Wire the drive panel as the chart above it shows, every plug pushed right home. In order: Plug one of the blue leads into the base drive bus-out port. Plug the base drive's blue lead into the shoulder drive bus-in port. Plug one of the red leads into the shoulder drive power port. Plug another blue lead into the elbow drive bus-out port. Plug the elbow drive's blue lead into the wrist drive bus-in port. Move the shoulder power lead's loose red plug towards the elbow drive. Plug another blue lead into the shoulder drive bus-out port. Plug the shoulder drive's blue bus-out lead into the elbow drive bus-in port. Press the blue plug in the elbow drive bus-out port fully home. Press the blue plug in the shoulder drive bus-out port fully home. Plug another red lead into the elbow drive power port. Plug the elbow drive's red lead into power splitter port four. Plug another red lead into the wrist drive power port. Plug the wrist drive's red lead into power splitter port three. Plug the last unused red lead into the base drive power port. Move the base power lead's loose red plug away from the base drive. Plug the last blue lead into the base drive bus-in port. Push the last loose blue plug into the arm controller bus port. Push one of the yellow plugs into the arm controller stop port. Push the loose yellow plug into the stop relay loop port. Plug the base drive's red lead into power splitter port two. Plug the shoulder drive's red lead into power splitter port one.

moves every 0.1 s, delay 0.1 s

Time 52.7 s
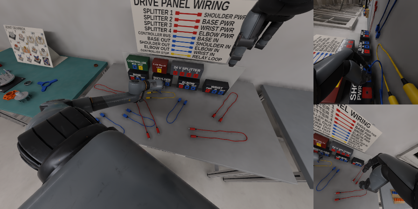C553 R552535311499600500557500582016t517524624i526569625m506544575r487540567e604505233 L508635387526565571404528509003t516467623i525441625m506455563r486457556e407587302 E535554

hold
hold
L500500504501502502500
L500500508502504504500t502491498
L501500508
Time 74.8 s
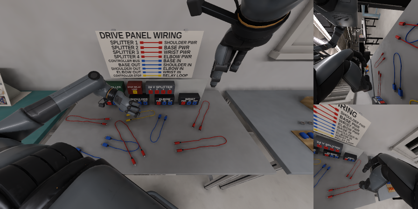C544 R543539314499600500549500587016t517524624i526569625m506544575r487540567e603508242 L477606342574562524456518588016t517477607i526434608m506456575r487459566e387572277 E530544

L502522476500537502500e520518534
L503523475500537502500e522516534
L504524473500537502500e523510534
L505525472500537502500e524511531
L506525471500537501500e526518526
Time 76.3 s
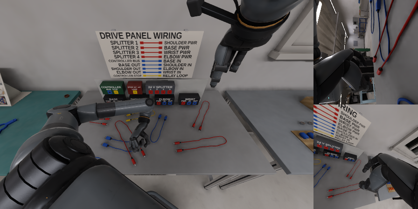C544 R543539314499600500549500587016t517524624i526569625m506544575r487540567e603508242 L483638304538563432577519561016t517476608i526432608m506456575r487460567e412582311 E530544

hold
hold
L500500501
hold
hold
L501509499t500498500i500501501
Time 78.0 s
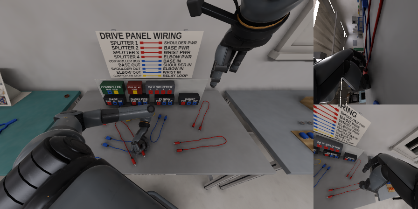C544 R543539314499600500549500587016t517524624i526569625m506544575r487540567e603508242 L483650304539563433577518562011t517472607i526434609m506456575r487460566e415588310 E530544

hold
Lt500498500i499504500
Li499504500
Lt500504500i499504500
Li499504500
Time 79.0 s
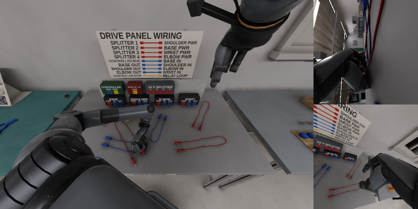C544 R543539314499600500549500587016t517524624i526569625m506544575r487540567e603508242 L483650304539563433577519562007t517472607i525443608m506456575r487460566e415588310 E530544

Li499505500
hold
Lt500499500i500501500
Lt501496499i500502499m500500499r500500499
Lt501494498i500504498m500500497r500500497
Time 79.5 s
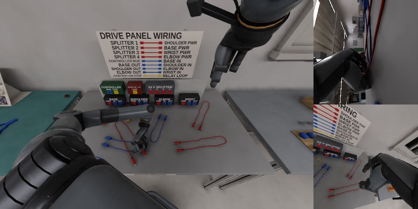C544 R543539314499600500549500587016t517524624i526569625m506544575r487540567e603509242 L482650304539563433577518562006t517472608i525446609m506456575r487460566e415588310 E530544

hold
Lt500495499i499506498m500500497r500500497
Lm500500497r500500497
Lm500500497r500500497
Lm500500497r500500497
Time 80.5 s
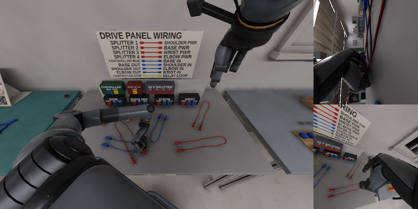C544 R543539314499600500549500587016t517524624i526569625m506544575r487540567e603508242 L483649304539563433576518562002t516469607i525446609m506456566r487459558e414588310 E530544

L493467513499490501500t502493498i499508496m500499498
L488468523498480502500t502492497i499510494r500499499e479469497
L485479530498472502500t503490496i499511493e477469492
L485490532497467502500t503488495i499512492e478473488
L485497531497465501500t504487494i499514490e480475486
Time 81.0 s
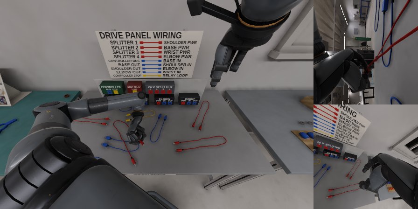C544 R543539314499600500549501587016t517524624i526569625m506544575r487540567e603508242 L479634313554564445557521579003t516469607i525446610m506455563r486457556e406575309 E530544

L487500530497465501500t503488495i499512492e481483482
L488501527497465501500t504487494i499514490e482494478
L489501525496465500500t504485493i499515489e481502472
L489500525497465500500e481506468
L489501525497465500500i499516489e482511464
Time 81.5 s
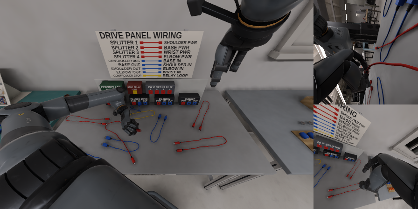C544 R543539314499600500549501587016t517524624i526569625m506544575r487540567e603508242 L473634330576563485497527596003t516469607i525446610m506455563r486457556e395568298 E530544

L490501523497465499500e484517460
L491500524497465498500e487522456
L491500524498465498500e492527454
L491500525498465498500e497531452
L491500526498465497500e500525457
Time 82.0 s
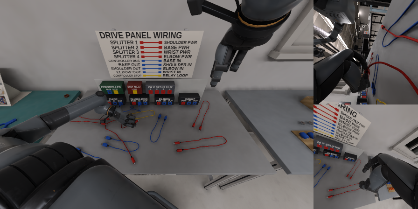C544 R543539314499600500549501587016t517524624i526569625m506544575r487540567e603508242 L468634345572563531440533573003t516469607i525446610m506455563r486457556e388577276 E530544

L492501527498465497500e500514466
L493501529499465497500e499505475
L494502531499465497500e499501484
L495504535500465497500e498496496
L497506538500467496500e498493511
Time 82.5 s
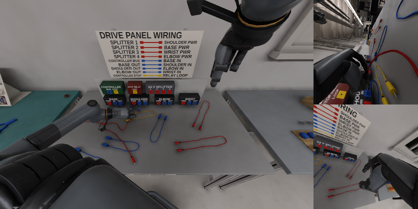C544 R543539314499600500549501587016t517524624i526569625m506544575r487540567e603508242 L461635362541562566410538520003t515469607i525446610m506455563r486457556e387584261 E530544

L498508539501477497500
L498510537501488499500
L500511531
L502509522
L502505511
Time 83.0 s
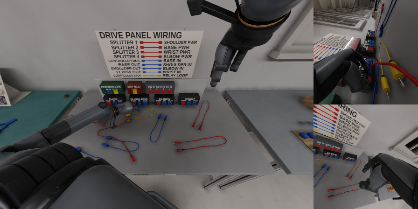C544 R543539314499600500549500587016t517524624i526569625m506544575r487540567e603508241 L458640382518561577410542488003t515469607i524446610m506455563r486457556e389585270 E530544

Lt505486494i499514489
Lt505491497i499511492
Lt504493498i499509494
Lt504493498
hold
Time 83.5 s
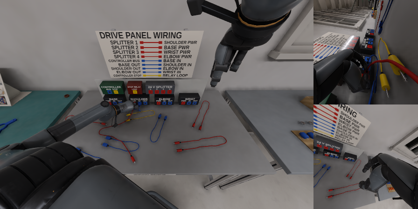C544 R543539314499600500549500587016t517524624i526569625m506544575r487540567e603508242 L458641385518561577410541488003t517470608i524446610m506455563r486457556e391587273 E530544

hold
hold
L499498502499502500500
L498498504498504500500
L499499505498503500500
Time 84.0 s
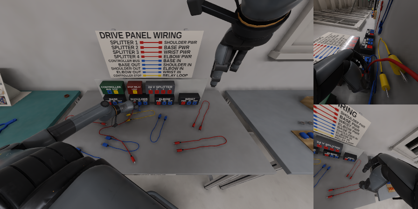C544 R543539314499600500549500587016t517524624i526569625m506544575r487540567e603508242 L458641385519561577410541489004t518470608i524446610m506455563r486457556e391587273 E530544

L500500505
L500500506
L500499506
Lt501491497i499509494
Lt501490496i499510493
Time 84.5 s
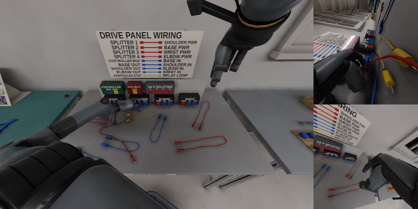C544 R543539314499600500549500587016t517524624i526569625m506544575r487540567e603508242 L458640388521563575409541491004t519470608i524447609m506455563r486457556e392587276 E530544

Lt501488496i499512492
Lt501487495i499513491
Lt502485494i499514490
Lt503481491i499518486m500500501
L499501505t504472484i498525478r500500501
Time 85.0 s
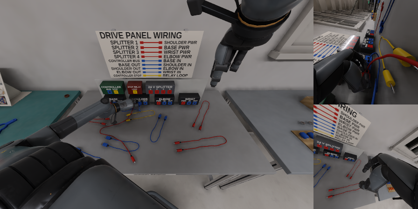C544 R543539314499600500549500587016t517524624i526569625m506544575r487540567e603508242 L458640388521563575409541491004t518470608i525447609m506455563r486457556e392587276 E530544

L499501506t505469481i498527474
L499501508t505468481
L499501510
L499501511r500500499
L499501512
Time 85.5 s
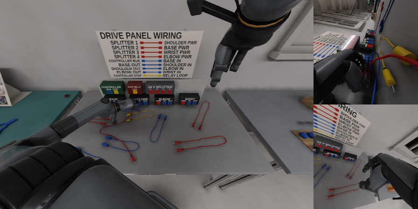C544 R543539314499600500549500587016t517524624i526569625m506544575r487540567e603508242 L458641390521563575409541491003t517470608i525446609m506455564r486457557e392588278 E530544

Lt506468479i498527475
hold
hold
hold
hold
L500501504t504475486i498522483
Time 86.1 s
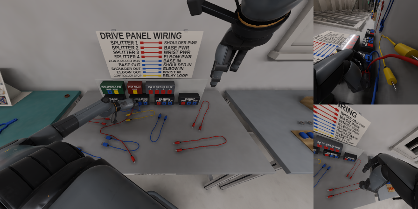C544 R543539314499600500549500587016t517524624i526569625m506544575r487540567e603508242 L458641391521563575409541491003t516469608i525446609m506455564r486457556e393588278 E530544

L501500500t501491496i499509495
L501500499t500501500i500499500
L501500499t500502500
L501499496i500498500
L502498492t500503500i500497500e496494497
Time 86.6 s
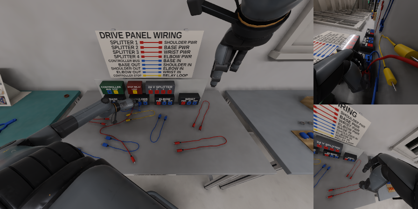C544 R543539314499600500549501587016t517524624i526569625m506544575r487540567e603508242 L458641389521563575409541490005t516471608i525445610m506455564r486457556e392587276 E530544

R500500500 L501493488t501505499i501493499m500500502r500501502
L500487484t502502499m500501504r500501504
L499487478t501505500i501491500m500501507r500502506
L500490472t501503500i501492500m500501507r500502506
L501492468t500501500m500500505r500501505
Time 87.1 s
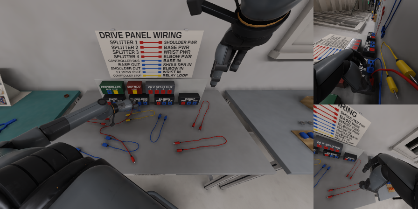C544 R543539314499600500549501587016t517524624i526569625m506544575r487540567e603508242 L458636380520563575409541490015t517477608i526435609m506456570r487459561e388582272 E530544

L501492467m500500503r500500504
L500493471m500500502
L500494477t500499500e496490482
L501497487m500500501
hold
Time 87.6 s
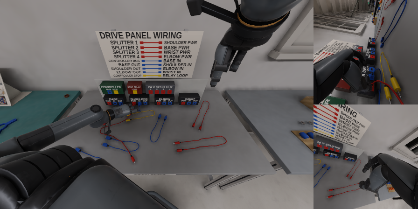C544 R543539314499600500549500587016t517524624i526569625m506544575r487540567e603509242 L458632366520563575409541490017t517477608i526431609m506456574r487460566e384576259 E530544

hold
hold
Li500500501
Lt500502504i500496506
Lt499511512i501485514
Lt499525514i502472514
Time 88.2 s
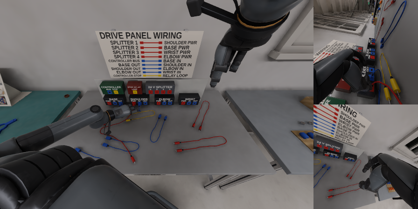C544 R543539314499600500549500587016t517524624i526569625m506544575r487540567e603508242 L458632365521563575409541490018t517477609i526430611m506456575r487460566e384575258 E530544

Lt500531509i502473508
Li502481500
hold
Lt500505499
Lt500503499
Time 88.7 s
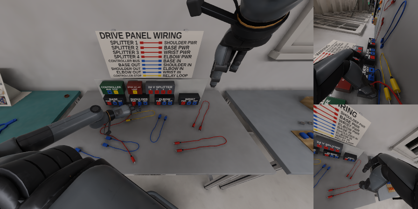C544 R543539314499600500549500587016t517524624i526569625m506544575r487540567e603508242 L458632366521563575409541490068t517510623i529396624m506456575r487460566e384575258 E530544

hold
L503500495500501501500t500496501i499509501
L510500482501503502500t500490502i498515501
L522499475501506504500t500485502i498515501
L537499480502508505500i499513500
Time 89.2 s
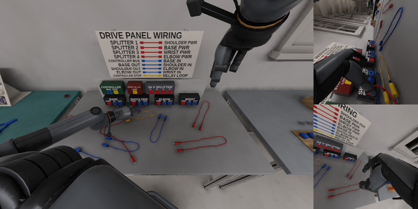C544 R543539314499600500549501587016t517524624i526569625m506544575r487540567e603508241 L461632361522563575408539493059t516507623i528407625m506456575r487460566e384574257 E530544

L549500489502510506500i499513500
L554500497502511507500i499512500
L550500501502510507500t500497498i499512500e516465568
L539500502502508506500t500493499i499510500e519474554
L530499502501506505500t500490500i499505500e518485540
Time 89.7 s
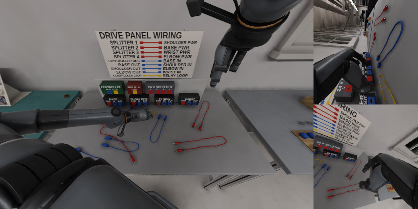C544 R543539314499600500549500587016t517524624i526569625m506544575r487540567e603508241 L486632357527562573405528511037t517495624i526427625m506456575r487460566e387558282 E530544

L526499501501506504500t500489500i500503500e517490532
L526500504501505503500t500489500e517496529
L526503508501505503500t500490500
L527503511501505503500t500495499i499507498
L522505513500504503500t502480495i498522492m500500497r500500498
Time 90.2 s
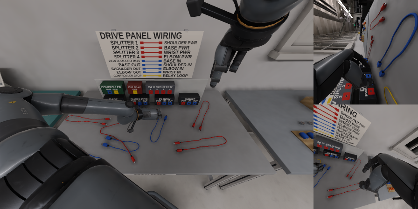C544 R543539314499600500549500587016t517524624i526569625m506544575r487540567e603508242 L501633360529562573404520521019t517479624i525432625m506456575r487460566e396554301 E530544

L514507516500503502500t500499500i500500501m500500501r500500501
L507506514t501488498i500506499m500500499r500500499
Lt499507502i501487504m500500502r500500501
Lm500500501
hold
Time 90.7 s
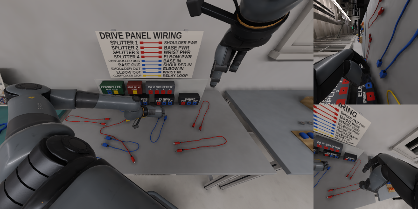C544 R543539314499600500549500587016t517524624i526569625m506544575r487540567e603508242 L506635366530563572405518524008t517471623i525437624m506456574r487460566e403557309 E530544

L500500500t500501500i500499500
L499506502499500499500t500500501i500500499
L498516503498501497500t500500501
R500500500 L498522504498501496500t500501500i500499500
L497523503498500497500
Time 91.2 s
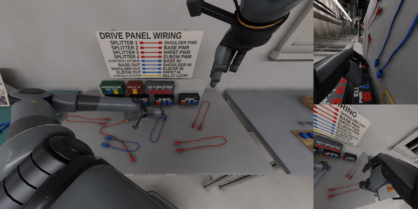C544 R543539314499600500549501587016t517524624i526569625m506544575r487540567e603508242 L506640367533563570405521525015t517475624i525433624m506456575r487460566e402561308 E530544

L498519502499500498500
L500515501
L500509500
Lt501500500
hold
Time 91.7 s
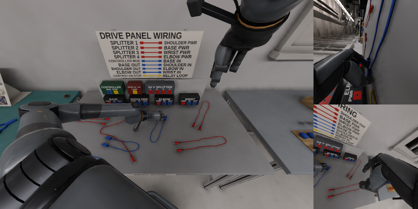C544 R543539314499600500549500587016t517524624i526569625m506544575r487540567e603509242 L505648368534563569406524525015t515475623i525432625m506456575r487460566e402572305 E530544

hold
L500502499499500500500t502496500i500504500
hold
Li499504500
Lt502497500i499504500
Lt502497500i499504500
Lt502497500i500505500
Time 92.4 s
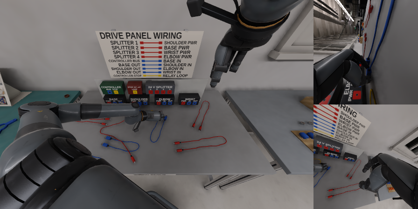C544 R543539314499600500549500587016t517524624i526569625m506544575r487540567e603508242 L505648368534564569406523525009t515471623i525437625m506456575r487460566e402572305 E530544

Lt502497500i500505500
Lt502497501i500505500
Lt502499500i500503499
Lt502494498i499507497m500500498r500500499
Lt503489496i499511495m500500497r500500497
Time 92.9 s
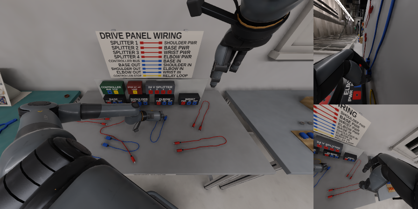C544 R543539314499600500549500587016t517524624i526569625m506544575r487540567e603508242 L505648368534564569406524525005t515469624i525441625m506456575r487460566e402572305 E530544

Lt503487496i499511495m500500497
Li499511496m500500497r500500497
L500501500m500500497r500500497
Lm500500497r500500497
Lm500500497r500500497
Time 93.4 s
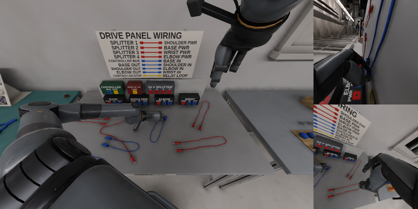C544 R543539314499600500549500587016t517524624i526569625m506544575r487540567e603508242 L505648368534564569406524525003t515468623i524443624m506456570r487460562e402572305 E530544

hold
L500500500m500500497r500499497
L500497500
L501490498500501500500t503490498i499510497m500500497
L502481496500505500500t503494499i500506498m500499498r500499499
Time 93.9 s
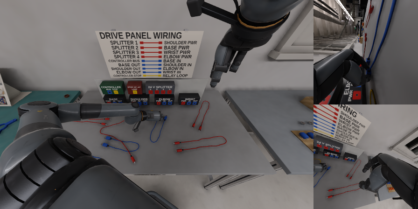C544 R543539314499600500549501587016t517524624i526569625m506544575r487540567e603508242 L505647367534564569406524525003t515468623i524443625m506456566r487459558e402571305 E530544

L506478489500513500500t503495499i500505498r500499500e495489497
L510482478500523500500t502495499m500500501
L512490470500529500500r500500501
L512496469501532500500t501493498i499506498
L513506473501532500500t502492498i500507498m500500499e512523506
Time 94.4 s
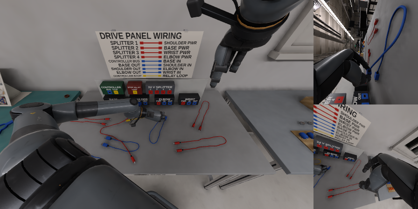C544 R543539314499600500549500587016t517524624i526569625m506544575r487540567e603509242 L511639356557564552421524556004t515469623i524442625m506456565r487458558e400571303 E530544

L514517478500531500500t502490497i499509497m500499499r500499499
L519520487499524500500t502490497i499510496m500499499
L525517498499512500500t502489497i499511496
L526511505t503488497i499512496m500500499
L522506505t503489497i499511496
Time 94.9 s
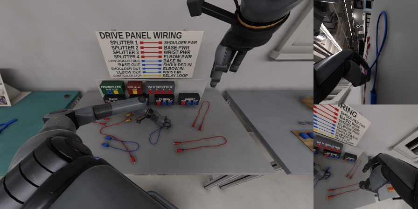C544 R543539314499600500549501587016t517524624i526569625m506544575r487540567e603508241 L521647348573564526449524583003t514468623i524442625m506455564r486457557e410585308 E530544

L514502503t502495499i500505498
L506500502501500500500t500501500i500500499m500500501
Lt500501500i500499500
Lt500502500i500499500
Lt500502500i500498500
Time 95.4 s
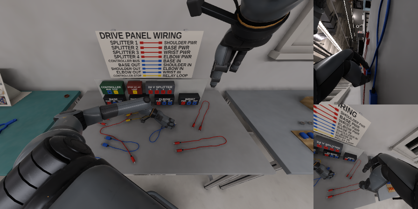C544 R543539314499600500549500587016t517524624i526569625m506544575r487540567e603508242 L527648350572564526450524583006t514470623i525441625m506455564r486457557e415588310 E530544

Lt500502500i500498500
hold
Lt501499500i500498500m500501504r500502504
L500499500t502504500i501493500m500500506r500501505
L500498500m500500506r500501505
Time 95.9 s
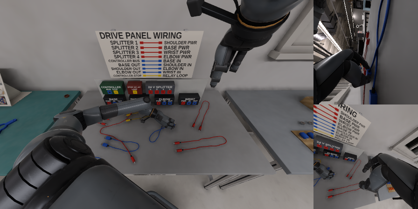C544 R543539314499600500549501587016t517524624i526569625m506544575r487540567e603508242 L526648350572564526449524583008t515471623i525438625m506456567r487458559e415588310 E530544

L500492500t502504500m500500505r500501505
L500484499i500498500m500501504r500501504
L500478499m500501503r500501503
L500475499e494484504
L500481499m500500501r500500501
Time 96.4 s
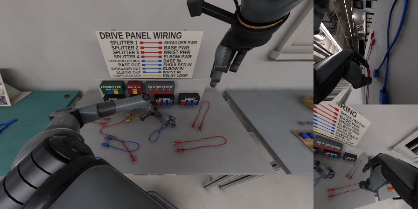C544 R543539314499600500549501587016t517524624i526569625m506544575r487540567e603508242 L526640350572564526449524583015t517476623i525432625m506457574r487460566e413585311 E530544

L500492500
hold
hold
hold
L502498501503503500500
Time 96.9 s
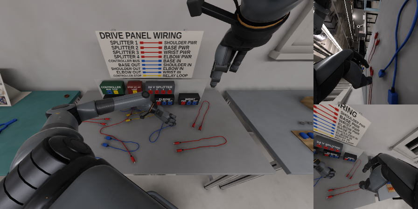C544 R543539314499600500549501587016t517524624i526569625m506544575r487540567e603508242 L526637350572564526449524583016t517476623i525432625m506456575r487460566e412582312 E530544

L503497501506506501500
L503498501505505501500
hold
hold
hold
L498509500498500500500t500499500i500501500
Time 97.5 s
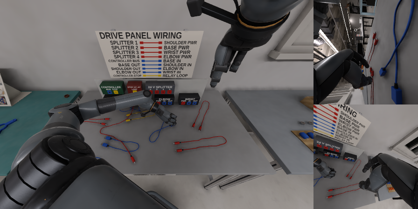C544 R543539314499600500549501587016t517524624i526569625m506544575r487540567e603508242 L527636350573563525454518587016t517476623i525432625m506456575r487460566e414582313 E530544

L497519501496500500500t500495499i499505499m500500499r500500499
L498523501495500499500t500499500i500501500m500499500r500500501
L498522501496501499500t501495499i500505499m500500499r500500499
L498518500t500502501i500498501m500500501r500500501
L499513500
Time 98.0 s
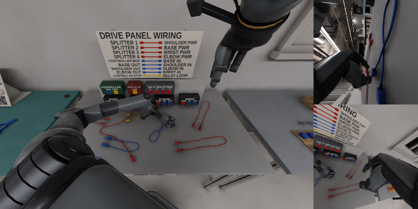C544 R543539314499600500549500587016t517524624i526569625m506544575r487540567e603508242 L526645350574564521455524586011t517473623i525435624m506456574r487460566e417588312 E530544

L500507499
L500504500
Lt502503501
Lt503499501i500504500
Lt502497501i499506500
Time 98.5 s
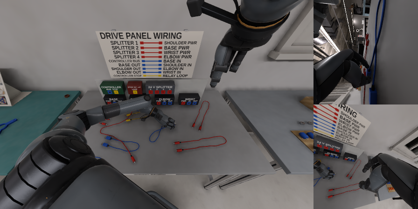C544 R543539314499600500549500587016t517524624i526569625m506544575r487540567e603509242 L526648350574563521456524586012t515473623i525433625m506456575r487460567e418590312 E530544

Lt502496501i499506500
Lt502496500i499506499
Lt503495500i500506500
Lt502494500i499506500
Lt502497499i500503499
